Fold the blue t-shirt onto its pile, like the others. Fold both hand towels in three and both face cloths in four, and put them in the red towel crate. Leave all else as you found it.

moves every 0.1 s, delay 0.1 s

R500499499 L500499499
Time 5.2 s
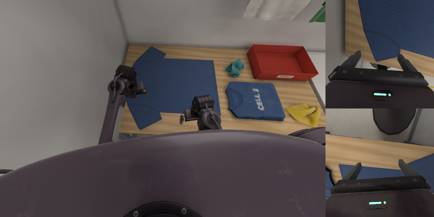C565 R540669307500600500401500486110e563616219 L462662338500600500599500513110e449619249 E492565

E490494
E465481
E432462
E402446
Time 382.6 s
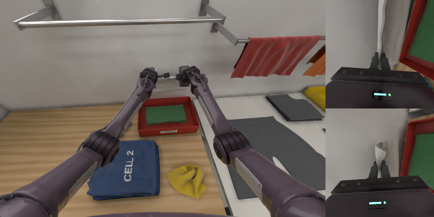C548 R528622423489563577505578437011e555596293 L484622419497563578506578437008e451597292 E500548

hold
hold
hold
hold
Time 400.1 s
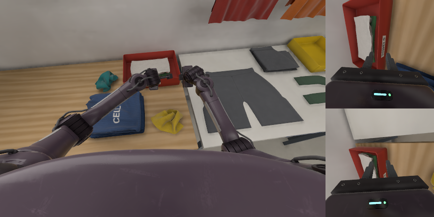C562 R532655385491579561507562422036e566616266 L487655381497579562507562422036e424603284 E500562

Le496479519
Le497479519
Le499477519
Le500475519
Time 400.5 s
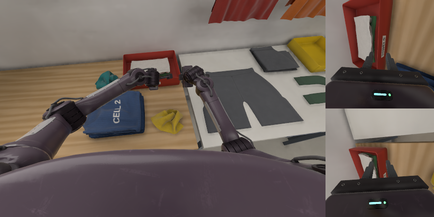C562 R532655385491579561507562422036e566616265 L487655381498579562507562422036e421594292 E500562

Le502474519
Le504474518
Le506473517
Re491500501 Le506481512
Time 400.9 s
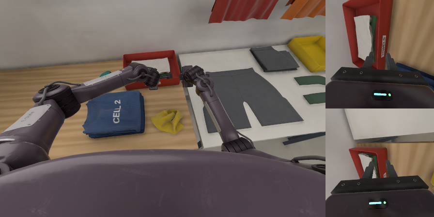C562 R532655385491579561507562422036e566616265 L487655381497579562507562422036e421582299 E500562

R500499499e481503497
Re475503496
Re474502496
Re474501498
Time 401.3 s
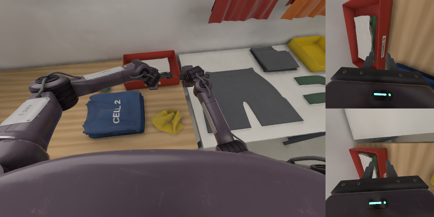C562 R532655385491579561507562421036e559617263 L487655381498579562507562422036e422577302 E500562

Re474500499
R500499498500500500504e480498500 L500499498500500500509
R500499495499500499500e491498500 L500499496499501501500
R501499491498499499500 L500499493497503502500
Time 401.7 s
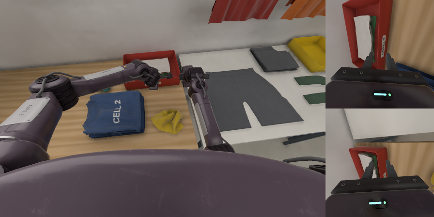C562 R532655385491579561507561421036e549618261 L487655381498579561507561421036e422578302 E500562

R500500487497497498500 L501499489496505503500
R499501481495496498500 L500500485494508504500
R499501476493495497500 L501502481492510505500
R499502473492494497500 L500502478491511505500
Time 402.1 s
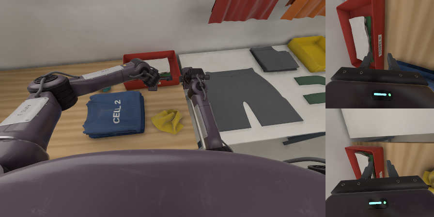C562 R531655379491582556511557419040e549619258 L487655377499583556498556417045e421577302 E500562

R499504471492493497500 L501503477491512505500
R499505471492493497500 L501504477491513505500
R499505471492493498500 L500505477491513504500
R499505471491493498500 L500505477491513504500
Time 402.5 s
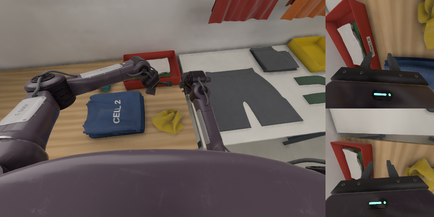C562 R531657368490589545522546414040e551620253 L487657367501589545478544413045e420576302 E500562

R498506471491492498500 L500505477491513504500
R498507471492492498500 L501506477491514503500
R499507471492493499500 L501506477491514502500
R499507470492492499500 L500507477491514502500e503496503
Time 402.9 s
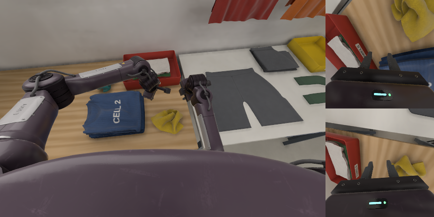C562 R530660355488594532534534412040e549621248 L487660357504595531458530415045e419576302 E500562

R498508470492492499500 L500508477491514502500
R499510471492492499500 L501509476491514501500
R499512471492492500500 L501511476491514500500
R499512472492491500500 L500512477492514500500
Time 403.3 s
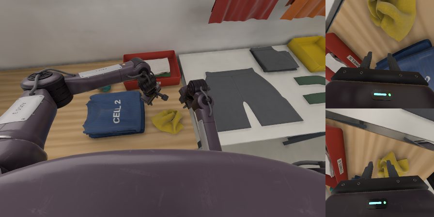C562 R530664342486597519545523414040e547622242 L487664348507598517439518423045e419575303 E500562

R499513471492491500500 L500513477492514500500
R499514471492492500500 L501514477492514499500
R498514472492492500500e498500492 L501514478492514499500
R499514475493492501500e500500493 L501513480493513499500
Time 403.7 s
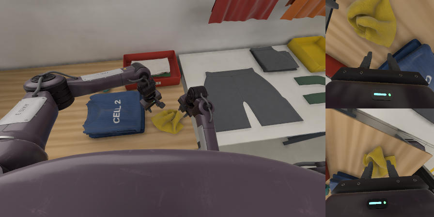C562 R529670330485599505556513418040e544621237 L487670338510600503424509436045e420577302 E500562

R499512479494494501500 L501511483494510498500
R499509484496496500500 L500508488496507498500
R500505490498497500500 L500505492498505499500
R500502494498498500500 L500503495499503500500
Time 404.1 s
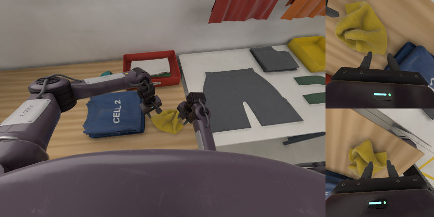C562 R528675321484599495564506423040e544621233 L487675331511599492414506449045e421578302 E500562

hold
hold
L500499499
hold
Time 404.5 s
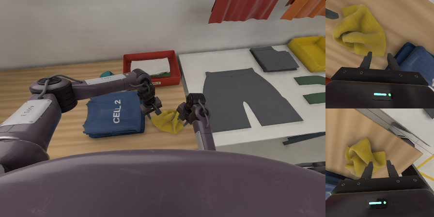C562 R528676320484598492565505424040e544621233 L488676330511599491413505451045e421579302 E500562

hold
hold
R501500499 L501499499
hold
R501500499
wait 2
R500500498 L501501499
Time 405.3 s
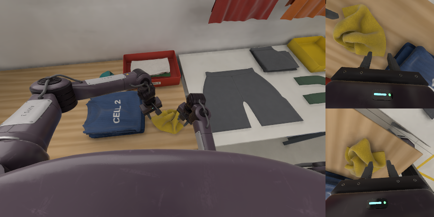C562 R528676320484598492565505424040e544621233 L488676330511599491413505451045e421579302 E500562

R501501497 L501503499500501500500
R502504495500499500500 L500505499500502500500
R503506494501498500500 L500507499500503500500
R503507493 L501510498500503500500
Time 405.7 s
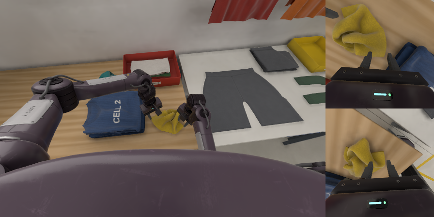C562 R529677319484598492565505424040e544621232 L488677330511599490412505452045e422579302 E500562

R503508493500499500500 L501511498500503500500
R503509494 L501510498
R502509496500499500500 L501509499500502500500
R501510497 L500509499
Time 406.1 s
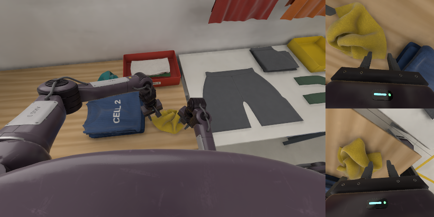C562 R530681316484598492567505426040e544621230 L488682330511599490410505456045e424581302 E500562

R500511498 L500509499
R500511499 L501509498
R500511499 L500508498
R500510499 L500507499
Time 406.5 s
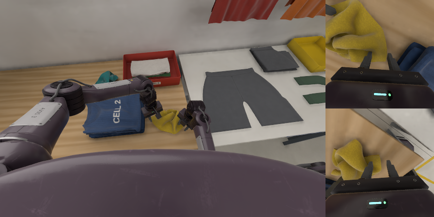C562 R530686316484598492567505426040e544621230 L488687330510599489410505457045e426583301 E500562

R500508500 L500506500
R497505503 L500505499
R494503506 L500504499
R494503506 L500504499
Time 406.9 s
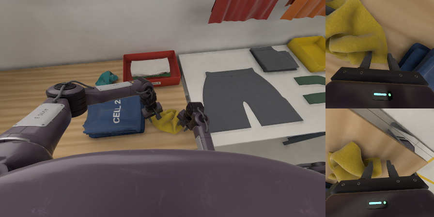C562 R530690316484598492567505426040e544621231 L488690330511599489410505457045e427584301 E500562

R496504504 L500505499
R498503501 L500504499
R499503500 L499504498
hold
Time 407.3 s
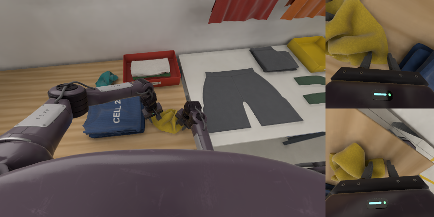C562 R528691319484598492567505426040e545621234 L489691330511599490410506457045e428585301 E500562

hold
R499502500500499500497 L499504499500500501497
hold
hold
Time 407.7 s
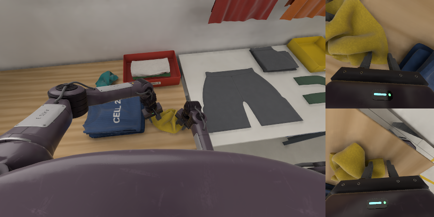C562 R528692319484598493567505426040e545622235 L489691330511599490410506457045e428585301 E500562

hold
R500502499499500500497 L499504498499500501497
hold
R501502498500500500497 L498503498500500501497
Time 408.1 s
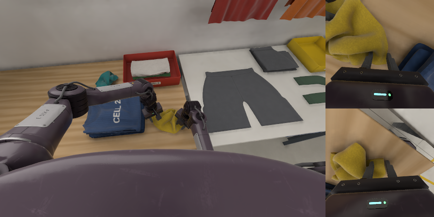C562 R528692320484598492568505427034e544621235 L489691331512599490410506457039e428585301 E500562

hold
R501502498499501500497 L498503497500499501497
hold
R501502498499500500497 L498503497499500501497
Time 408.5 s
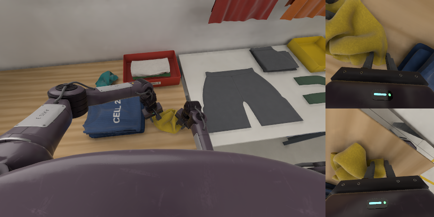C562 R527692319484598493568506426029e544621234 L489691330512599490410507457034e428585301 E500562

hold
R501502497500500499497 L498503498500500502497
hold
R501502498499500500497 L498503497499500501497
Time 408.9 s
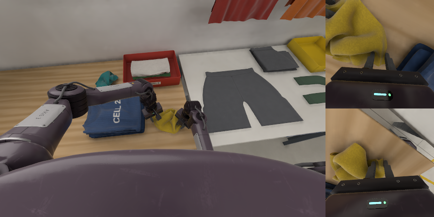C562 R527692319484598493568506427023e544621234 L489691330512599490410506457030e428585301 E500562

hold
R500502498499500500497 L498504498500500501497
hold
R501502498499500499497 L498503497500500501497
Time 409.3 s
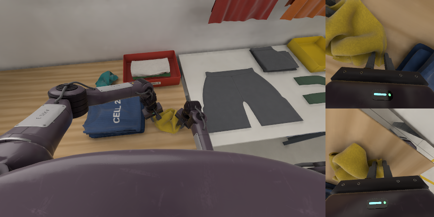C562 R527691319483598493568506427018e544621234 L489691330512599490410506457025e428585301 E500562

hold
R501502498500501500497 L498503497499500501497
hold
R501502497499500500497 L498503497499500501497
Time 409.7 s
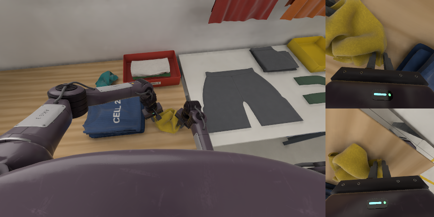C562 R527691319484598493568506426013e544621234 L489691330512599490410506457021e428585301 E500562

hold
R501502498499500500497 L498504498500500501497
hold
L497503497500500501497
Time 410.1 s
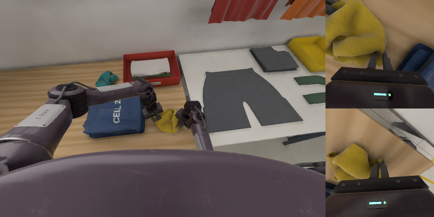C562 R527691319483598492568506427006e544621234 L489691330512599490410506457017e428585301 E500562

hold
L498504498499500502497
R500502499 L500503498
L501503499500500501500
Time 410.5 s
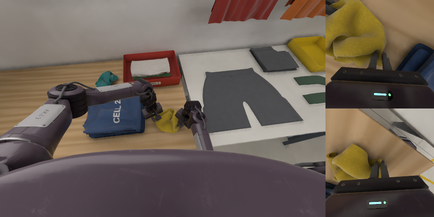C562 R528691319483598492568506427006e544621235 L489691330511599490410506457014e428585301 E500562

R499502500 L502503499500500500497
L503503500
R498502501 L503503500
L504503500
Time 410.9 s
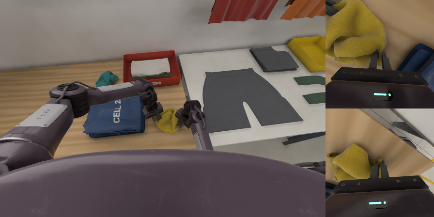C562 R527691320484598492568505426006e544621235 L490691331511599490410506457012e430585301 E500562

R499502500 L504503501
R499502500 L504503501
R498502501 L504503501
R498502501 L504503500
